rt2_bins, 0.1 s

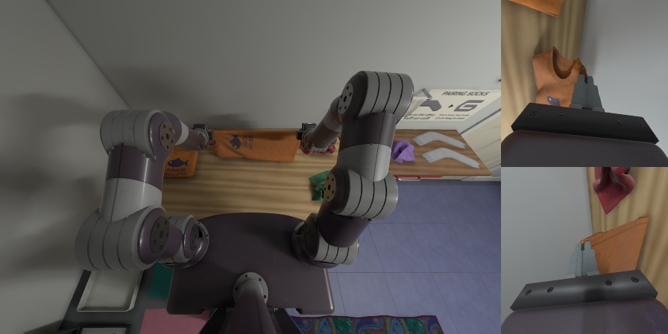R 537 -234 1061, 77 -8 -63, -64 -4 -77, 4. L 534 212 1057, 76 3 -64, 64 0 77, 3. Base. Head 0 60. Camera 9 16 1651, 50 -1 -87, 0 -100 1

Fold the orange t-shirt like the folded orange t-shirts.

0 121 128 121 128 131 128 255 120 128 121 127 132 127 255 128 128 128 128 128
